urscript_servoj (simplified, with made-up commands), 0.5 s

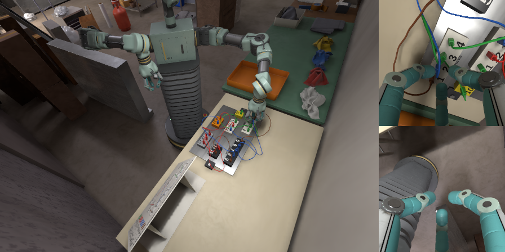R joints 127 30 -104 104 -92 106 -54, 436 -120 354, 0 0 -100, 0 -100 0, 23, tips 0 -19 146, 17 9 147, -17 10 147. L joints 102 49 -115 71 -108 94 -82, 568 423 141, -1 4 -100, 28 -96 -4, 23, tips 0 19 147, 17 -10 147, -17 -10 147. Torso joints 390. Base. Camera 1173 82 947, -60 -4 -80, 7 99 -10
right: servoj([2.2108, 0.5251, -1.8125, 1.8231, -1.6117, 1.8582, -0.9372])
right: rq_move(214)
right: set_thumb([0.000, -0.019, 0.146])
right: set_index([0.017, 0.009, 0.147])
right: set_middle([-0.017, 0.010, 0.147])
left: servoj([1.7730, 0.8558, -2.0043, 1.2432, -1.8775, 1.6381, -1.4326])
left: rq_move(214)
left: set_thumb([0.000, 0.019, 0.147])
left: set_index([0.017, -0.010, 0.147])
left: set_middle([-0.017, -0.010, 0.147])
set_torso([0.390])
set_base([0.000, 0.000, 0.0000])

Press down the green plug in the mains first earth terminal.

left: servoj([1.7098, 0.8528, -1.9783, 1.2249, -1.8834, 1.6047, -1.2118])
left: set_thumb([0.000, 0.020, 0.147])
left: set_middle([-0.017, -0.009, 0.147])
set_base([0.000, 0.000, 0.0002])
